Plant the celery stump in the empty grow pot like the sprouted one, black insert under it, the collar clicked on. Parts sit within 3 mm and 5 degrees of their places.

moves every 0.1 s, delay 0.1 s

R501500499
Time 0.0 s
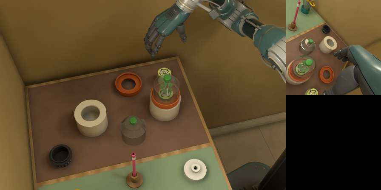C556 R523717444499600500413499451096t515488623i521606624m504606625r487607622l472604602e584730491

R501497499
R501492499e501494500
R501484499e502486500
R501477499e501479500
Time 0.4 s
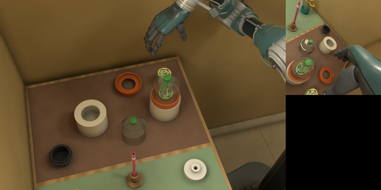C556 R523714444499600499413499451096t515488623i521606624m504606625r487607622l472604602e584729491

R501472499e498476500
R501472499e498476500
R501476499e501478500
R501477499e501479500
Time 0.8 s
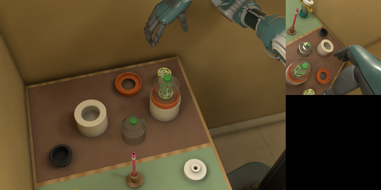C556 R523703444499600500413499451096t515488623i521606624m504606625r487607622l472604602e583717491

R501477499e501479500
R501477499e501479500
R501479499e502480500
R501479499e502481500
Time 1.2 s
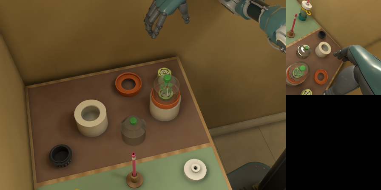C556 R523695444499600500413499451096t515488623i521606624m504606625r487607622l472604602e583710491

R501479499e502481500
R501481499e503482499
R501488499e505487499
hold
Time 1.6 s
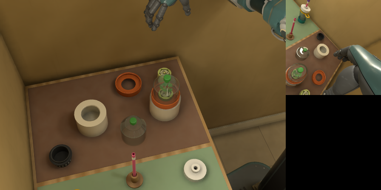C556 R523687444499600500413499451096t515488623i521606624m504606625r487607622l472604602e584700491

hold
hold
R501498499
hold
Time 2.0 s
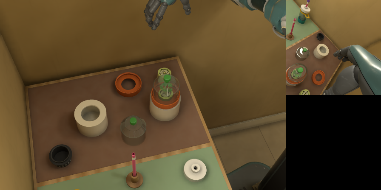C556 R523687444499600500413499451096t515488623i521606624m504606625r487607622l472604602e584700491

hold
B501502506
B504508518
B507515534
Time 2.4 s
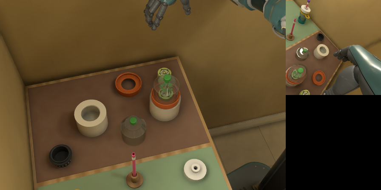C556 R522687442499600499414499449096t515488623i521606624m504606625r487607622l472604602e582700489

B511522549
B513527561
B514531571
B515533576
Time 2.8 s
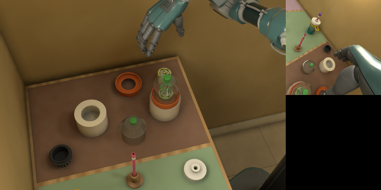C556 R516687410499600499423499436096t515488623i521606624m504606625r487607622l472604602e568700467

B515534578
B515534577
B514532572
B512528564
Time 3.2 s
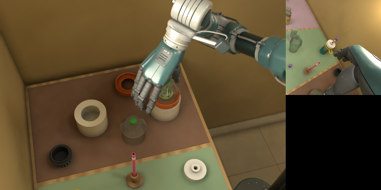C556 R516687367499600499438499421096t515488623i521606624m504606625r487607622l472604602e555700435

B510523553
B508517540
B505510524
hold
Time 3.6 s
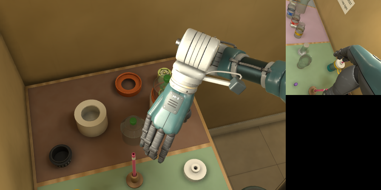C556 R521687344499600500448499414096t515488623i521606624m504606625r487607622l472604602e551700416

hold
hold
hold
hold
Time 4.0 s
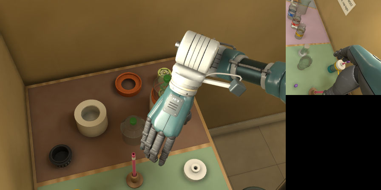C556 R520687345500600499448499414096t515488623i521606624m504606625r487607622l472604602e551700416

hold
hold
hold
hold
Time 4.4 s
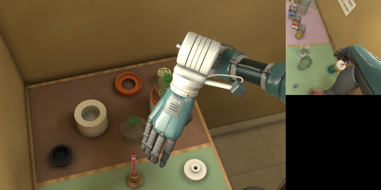C556 R521687344499600499448499414096t515488623i521606624m504606625r487607622l472604602e551700416

R490511504500501500500t500504501i500497501m500496500r500496500l500497502
R477522509500503500500i500495501m500495500r500495500
R466533513500508500500m500495500r500495500l500497502
R461536514500512500500t500506501i500498501m500499500l500498501
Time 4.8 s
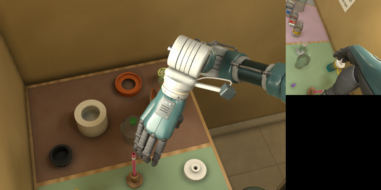C556 R512694347500600499444499417094t515492624i521601625m504602625r488602622l472601604e555704417

R460538515500514500500t500514502i500495501m500498500
R460538515500515501500t500501500i500499500
R460538515500515501500e510507504
R459538515500515501500
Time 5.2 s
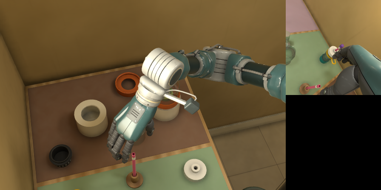C556 R496710353500600499429500430088t515497625i521599626m504600625r488601622l472600605e560709418

R459538515500515501500
R459538515500515501500
R459538515500515500500t500499500
R458537515500516501500
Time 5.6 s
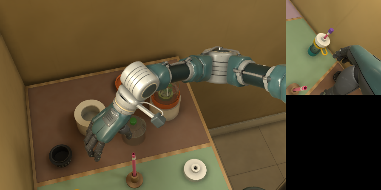C556 R481724359500600499417500444091t515494624i521600625m504600625r488601622l472600605e560710418

R458537514501516501500
R459537514501515501500
R459537514500515501500
R459537515500515501500
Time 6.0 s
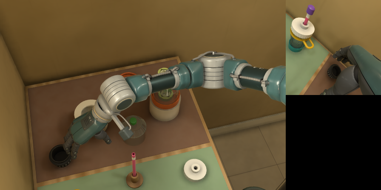C556 R462741366501600500407501464091t515494624i521600625m504600625r488601622l472600605e555711413

R458537515500515501500e480494481
R458536515500515501500
R458536514500513501500
R461535513500509501500
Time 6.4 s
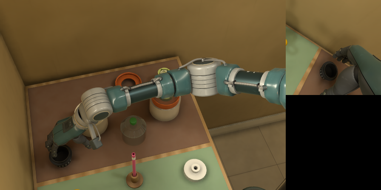C556 R447755372501600500402501481091t515494624i521600625m504600625r488601622l472600605e549709407

R470532510500505502500
R481526507
R492515503
hold
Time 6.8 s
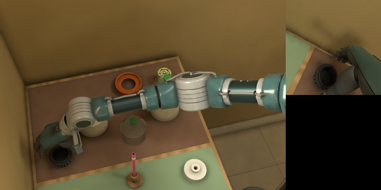C556 R435768375501600500401501488091t515494624i521600625m504600625r488601622l472600605e541708394

hold
hold
hold
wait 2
R504497501
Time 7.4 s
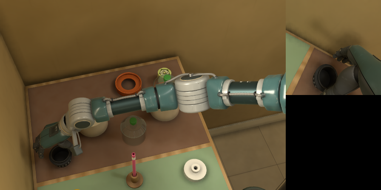C556 R435768375500600500401500488091t515494624i521600625m504600625r488601622l472600605e541708392

hold
hold
hold
R503506503t500501500i500499500m500499500r500499500l500502499
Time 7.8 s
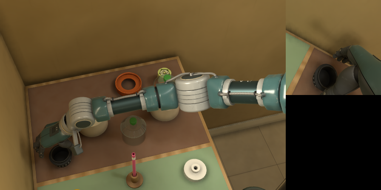C556 R435768376500600500401500488091t515494624i521600625m504600625r488601622l472600605e541708393

R502513505t500507500i500494500m500493500r500493500l500498501
R503516504t500512500i500488500m500488500r500488500l501493503
R502512501t500511500i500489500m500488500r500488500
R503507500t500510500i500489500m500488500r500488500l500494503
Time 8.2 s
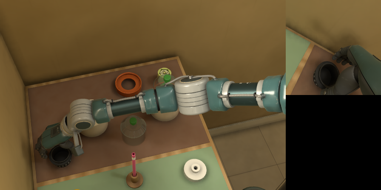C556 R435774377500600500401500488069t515504625i521589626m504589625r488590622l473595607e540709390

Rt500511500i500490500m500490500r500489500l500492502
Rt500503500i500499500m500499500r500495500l500490502
Rt500507500i500499500m500499500r500498500l500491501
Rt500508500i500499500l500496500
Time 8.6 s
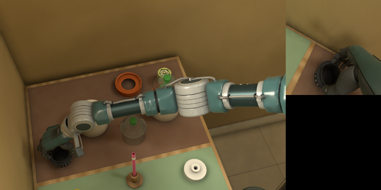C556 R435774377500600500401500488059t515510625i521583626m504584625r488581622l472584609e540710390

Rt500510499i500496499m500496499r500498500l500497500
Rm500495499l500498500
R503492501i500495500m500494499r500497500l500498500
R503479501l500498500
R505464505t500509499m500493499
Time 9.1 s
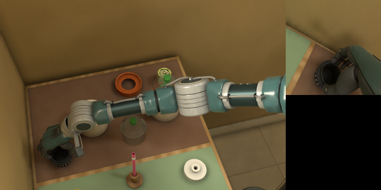C556 R435773377500600500401500488058t515511624i521582625m504585625r488578622l472580609e540710390

R509453511
R516452520
R522459530500500499500
R528472539
